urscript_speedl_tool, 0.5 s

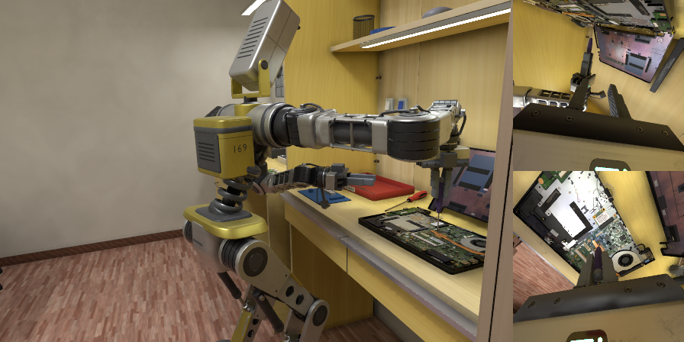R 467 273 841, 0 100 0, 100 0 -8, 13. L 323 259 952, 90 0 -43, 43 0 90, 36. Base. Camera 399, -1 22 98, 100 5 0

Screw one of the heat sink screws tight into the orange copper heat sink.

speedl(in_tool([0.002, 0.001, -0.010, 0.00, 0.00, 0.40]), a=5) # right
rq_move(254) # right
speedl(in_tool([0.000, 0.000, 0.000, 0.00, 0.00, 0.00]), a=5) # left
rq_move(172) # left
set_base([0.000, 0.000, 0.000])
